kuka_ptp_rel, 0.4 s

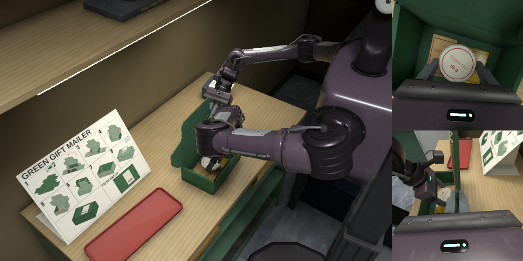R joints 56 44 -69 68 -59 36 20, 548 -129 188, 0 86 -52, 100 0 0, 5. L joints 70 0 -111 73 -60 -34 -10, 481 -38 50, 35 5 -93, 14 -99 0, 82. Torso joints 874. Base. Camera 64 793 1076, 37 -63 -68, -87 -50 -1

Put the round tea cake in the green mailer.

R: PTP_REL {A1 0.04, A2 -0.04, A3 -0.04, A4 -0.12, A5 -0.03, A6 0.07, A7 -0.06}
R: GRIP(0.0)
L: PTP_REL {A1 -1.33, A2 -0.50, A3 -1.01, A4 -1.96, A5 2.31, A6 -0.02, A7 -1.40}
L: GRIP(99.5)
